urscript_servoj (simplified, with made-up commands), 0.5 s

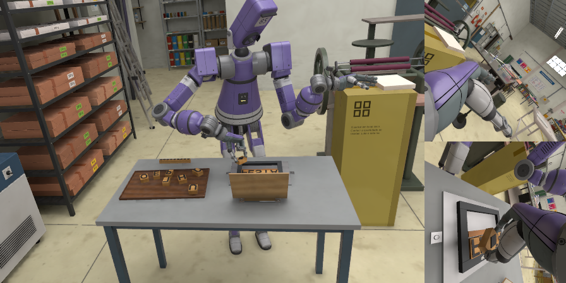R joints 47 53 -48 118 85 -57 -89, 379 -90 102, 42 25 -87, -51 86 0, 29, tips 15 17 124, 16 75 125, 7 45 63, -10 44 55. L joints 35 7 20 132 118 79 -68, 389 509 387, 71 69 -14, 69 -72 -6, 96, tips 15 12 123, 21 -106 124, 4 -106 125, -13 -107 122. Torso joints 466. Base. Camera 1723 -324 820, -91 7 -42, 12 99 -9
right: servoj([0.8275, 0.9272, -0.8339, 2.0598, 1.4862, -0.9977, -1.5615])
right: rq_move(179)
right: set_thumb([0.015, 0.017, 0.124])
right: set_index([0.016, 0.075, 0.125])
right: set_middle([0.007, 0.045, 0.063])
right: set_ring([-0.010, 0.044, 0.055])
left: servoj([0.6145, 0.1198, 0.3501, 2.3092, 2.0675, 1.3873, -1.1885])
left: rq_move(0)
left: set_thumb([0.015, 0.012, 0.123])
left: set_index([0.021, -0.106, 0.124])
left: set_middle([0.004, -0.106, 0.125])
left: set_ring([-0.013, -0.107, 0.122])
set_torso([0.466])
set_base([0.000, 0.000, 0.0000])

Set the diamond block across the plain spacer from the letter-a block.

right: servoj([1.0413, 0.5650, -1.0057, 1.7973, 1.5585, -1.3046, -1.8685])
right: rq_move(220)
right: set_thumb([0.016, 0.030, 0.122])
right: set_index([0.017, 0.062, 0.123])
left: servoj([0.6136, 0.1201, 0.3507, 2.3095, 2.0686, 1.3864, -1.1879])
set_base([0.000, 0.000, -0.0001])
